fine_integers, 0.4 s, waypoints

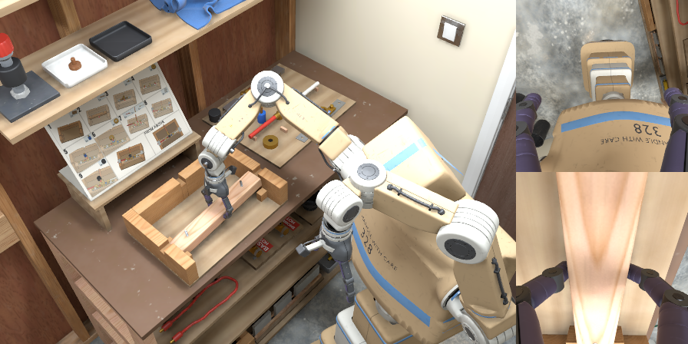R 364 -484 67, 4 4 -100, -37 93 2, 51, tips 0 -38 145, 0 29 146. L 281 44 395, 0 0 -100, 0 -100 0, 126, tips 0 75 146, 0 -74 147. Base. Camera 674 590 1446, -26 -62 -74, -90 43 -4
36441,-48435,6740,-5810,30381,476,5079,0,-3794,14538,0,2945,14612,28065,4431,39515,-31396,2,28,12610,0,7456,14601,0,-7406,14654,0,0,0

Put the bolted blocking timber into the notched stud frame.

36326,-48494,5703,-5798,30362,492,3585,0,-237,13354,0,-1957,12018,28065,4440,39505,-31399,2,35,12610,0,7456,14601,0,-7406,14654,4,15,0
